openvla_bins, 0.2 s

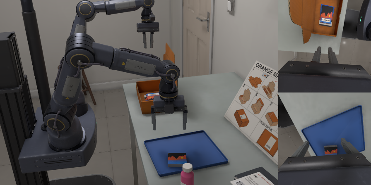R 115 128 1238, 6 91 42, 100 -3 -7, 102. L 48 -244 1710, 4 98 21, -99 7 -15, 22. Base. Camera 733, -6 -91 -42

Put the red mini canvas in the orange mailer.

136 150 88 129 131 130 237 128 128 128 128 128 128 51 128 128 128
